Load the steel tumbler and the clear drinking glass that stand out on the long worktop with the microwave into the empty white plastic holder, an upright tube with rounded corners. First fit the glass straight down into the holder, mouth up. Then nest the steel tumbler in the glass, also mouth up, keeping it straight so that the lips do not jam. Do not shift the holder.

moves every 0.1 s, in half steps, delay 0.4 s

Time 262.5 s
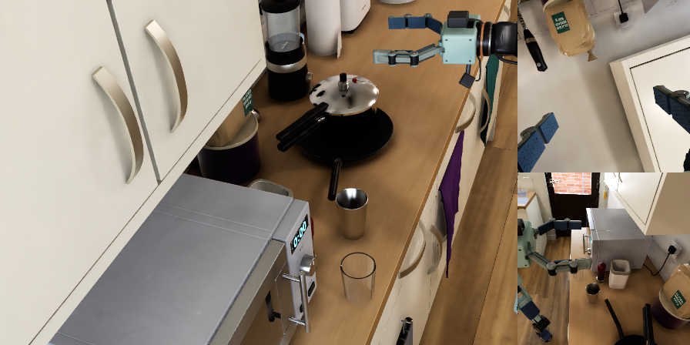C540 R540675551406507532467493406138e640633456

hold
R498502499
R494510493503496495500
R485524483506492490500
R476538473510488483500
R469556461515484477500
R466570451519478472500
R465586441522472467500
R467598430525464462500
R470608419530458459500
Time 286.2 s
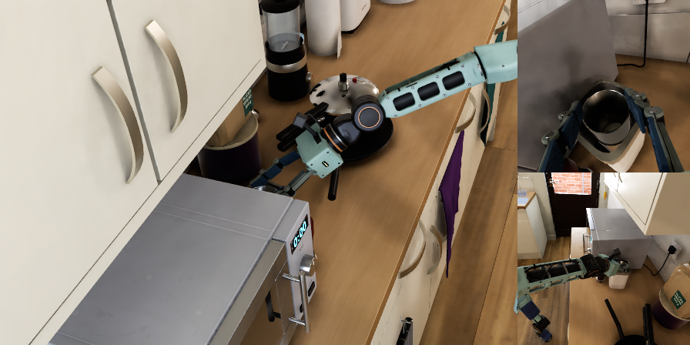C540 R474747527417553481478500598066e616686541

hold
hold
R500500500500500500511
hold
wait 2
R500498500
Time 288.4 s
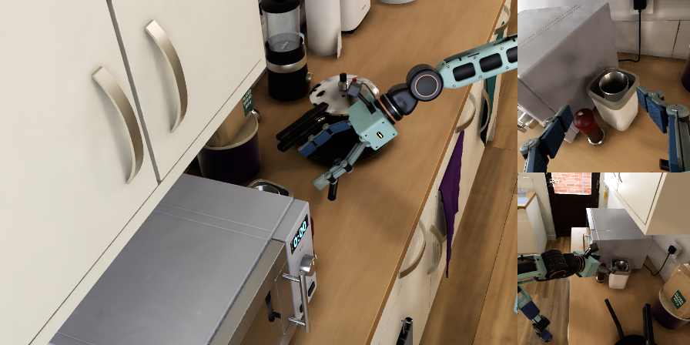C540 R503731528417553482479500598100e646676538

hold
hold
hold
hold
hold
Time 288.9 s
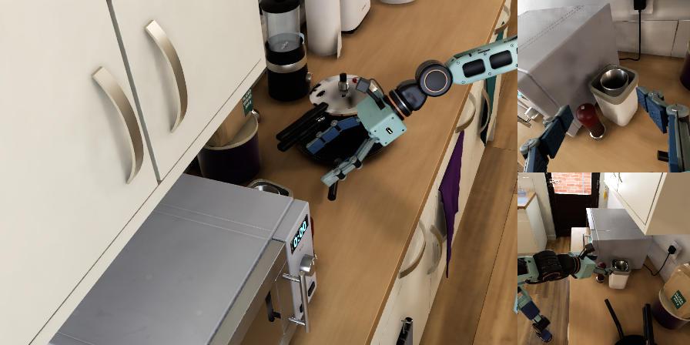C540 R506730528417553481478500598100e651677537

hold
hold
hold
hold
hold
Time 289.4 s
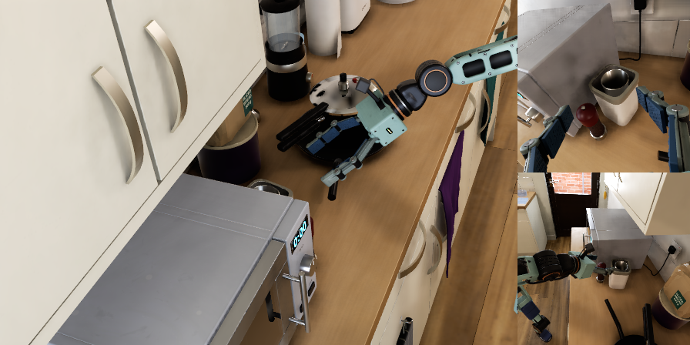C540 R506730528417553481478500598100e651677537

hold
hold
hold
hold
hold
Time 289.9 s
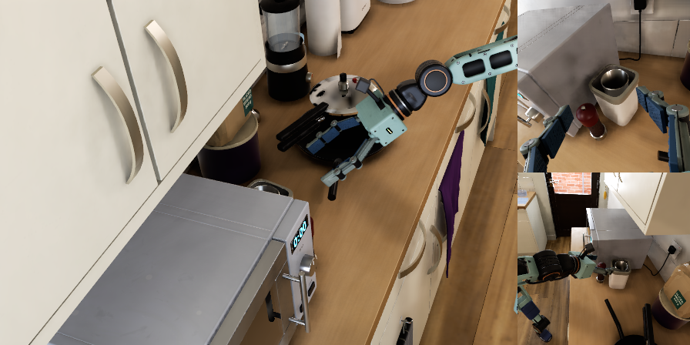C540 R506730528417553481478500598100e651677537

done
